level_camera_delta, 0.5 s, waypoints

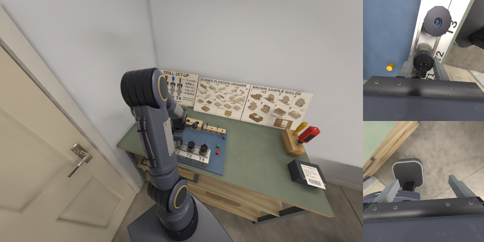R 503 401 -56, 0 100 0, 59 0 -80, 110. L -13 624 447, 0 100 0, -13 0 -99, 41. Base. Head 54 45. Camera 1598, 0 71 71, 100 0 0

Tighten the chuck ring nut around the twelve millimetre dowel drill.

R500500500 L501501500500573500460 B500500500 E499500
